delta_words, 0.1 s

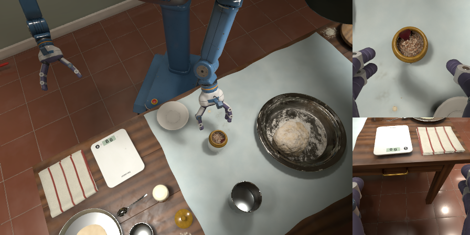R -527 809 585, 35 51 -79, -90 -5 -42, 126, tips 0 -75 146, 12 74 147, -12 74 147. L 107 855 399, 17 86 -48, -95 0 -33, 95, tips 0 57 145, 12 -55 147, -12 -55 147. Camera 997, -5 90 44, 100 5 0

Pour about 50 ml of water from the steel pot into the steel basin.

R right 0i500500500m500500500 L right 3 down 19 near 9 close 3t500499500i500503500m500503500
